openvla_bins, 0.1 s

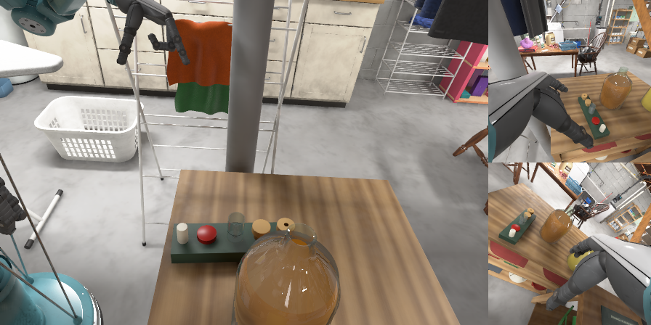R -305 47 358, -7 77 64, 98 17 -10, 96, tips 15 -12 123, 21 106 124, 4 106 125. L -170 -198 627, 4 100 1, -98 5 -17, 72, tips 15 12 123, 16 -106 124, 6 -44 74. Base. Camera 622, 7 -77 -64

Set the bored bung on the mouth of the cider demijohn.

128 128 128 128 128 128 255 128 128 128 128 128 128 128 128 128 128 128 128 128 128 128 191 128 128 128 128 128 128 128 128 128 131 131 125
